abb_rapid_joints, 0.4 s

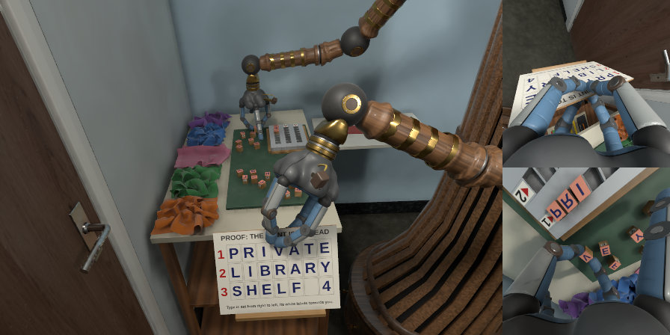R joints 56 36 -63 66 32 -85 -13, 680 -488 832, 0 -1 -100, 98 20 0, 19, tips 0 -19 179, 139 0 164, 0 20 178, -142 0 161. L joints -49 -11 49 125 -19 -88 -141, 588 401 1028, 48 44 -76, 58 49 65, 4, tips 0 12 175, 11 0 175, 0 -12 176, -11 -1 176. Torso joints 557. Base. Camera 575 835 1484, 9 -83 -55, -100 -6 -8
T_ROB_R: MoveAbsJ [56.2,36.5,-63.1,66.0,31.8,-85.0,-12.6], vmax, fine, tool0;
T_ROB_R: g_MoveTo 19.5;
T_ROB_R: Set_thumb [0.0,-19.3,178.6];
T_ROB_R: Set_index [139.0,0.0,163.8];
T_ROB_R: Set_middle [0.5,19.8,178.1];
T_ROB_R: Set_ring [-142.1,0.0,160.9];
T_ROB_L: MoveAbsJ [-49.0,-11.2,48.9,125.3,-18.9,-87.7,-140.9], vmax, fine, tool0;
T_ROB_L: g_MoveTo 3.8;
T_ROB_L: Set_thumb [0.0,11.5,175.4];
T_ROB_L: Set_index [11.0,0.0,175.4];
T_ROB_L: Set_middle [-0.3,-11.8,175.7];
T_ROB_L: Set_ring [-11.0,-0.9,175.6];
Set_torso [556.9];
Set_base [0.0,0.0,0.0];

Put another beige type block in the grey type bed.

T_ROB_R: MoveAbsJ [61.0,33.3,-64.5,76.9,28.1,-90.8,-9.6], vmax, fine, tool0;
T_ROB_R: g_MoveTo 16.3;
T_ROB_R: Set_thumb [0.0,-18.1,177.8];
T_ROB_R: Set_index [141.6,0.0,161.2];
T_ROB_R: Set_middle [0.5,18.5,177.4];
T_ROB_R: Set_ring [-136.9,0.0,165.4];
T_ROB_L: MoveAbsJ [-49.0,-11.3,48.8,125.4,-19.0,-87.8,-140.9], vmax, fine, tool0;
T_ROB_L: g_MoveTo 0.0;
T_ROB_L: Set_thumb [-6.0,-10.5,159.4];
T_ROB_L: Set_index [-23.0,-18.1,145.4];
T_ROB_L: Set_middle [16.5,26.2,140.6];
T_ROB_L: Set_ring [22.0,13.0,149.4];
Set_base [0.1,-0.2,0.0];
